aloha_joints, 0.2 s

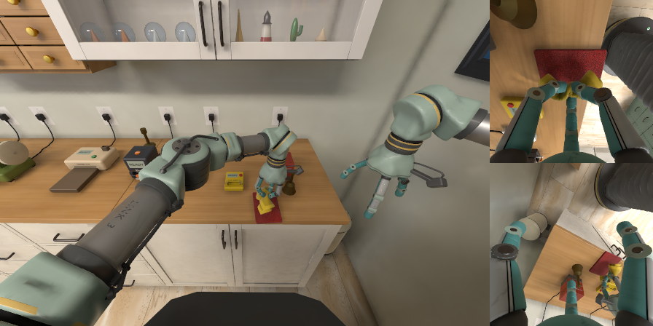R joints 108 62 -98 108 -118 116 97, 449 -349 216, 0 0 -100, 0 100 0, 142, tips 0 -82 147, 71 41 147, -71 41 147. L joints 89 -10 -101 51 -117 102 -117, 560 -89 82, -1 6 -100, -83 -55 -3, 10, tips 0 8 148, 10 -10 148, -16 -9 146. Torso joints 424. Camera 113 -2 591, 78 1 -63, 1 -100 0
[1.561, -0.177, -1.761, 0.887, -2.037, 1.775, -2.049, 0.07, 0.000, 0.008, 0.148, 0.010, -0.010, 0.148, -0.016, -0.009, 0.146, 1.888, 1.078, -1.715, 1.884, -2.068, 2.030, 1.695, 1.00, 0.000, -0.082, 0.147, 0.071, 0.041, 0.147, -0.071, 0.041, 0.147, 0.424]

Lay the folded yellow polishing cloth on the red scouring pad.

[1.532, -0.196, -1.769, 0.852, -2.043, 1.753, -2.050, 0.00, 0.000, -0.007, 0.141, -0.006, 0.003, 0.137, -0.002, -0.001, 0.139, 1.888, 1.079, -1.715, 1.884, -2.068, 2.030, 1.695, 1.00, 0.000, -0.082, 0.147, 0.071, 0.041, 0.147, -0.071, 0.041, 0.147, 0.424]
